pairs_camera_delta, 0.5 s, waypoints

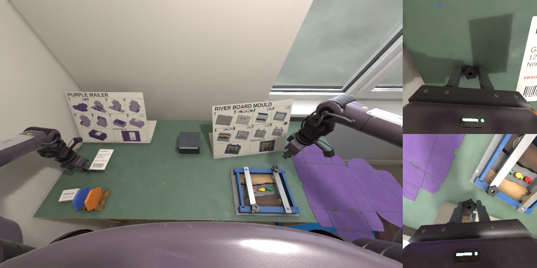R 411 95 635, 0 61 79, -83 44 -34, 31. L -612 184 716, 0 61 79, 97 18 -14, 40. Base. Head 0 52. Camera 696, 0 -61 -79

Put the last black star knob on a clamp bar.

R: position x=+0 y=+0 z=+0 rotation rx=+0.0 ry=+0.0 rz=+0.0 grip=-13 | L: position x=-1 y=-5 z=-6 grip=-22 | base forward=+0 left=+0 turn_left=+0.0
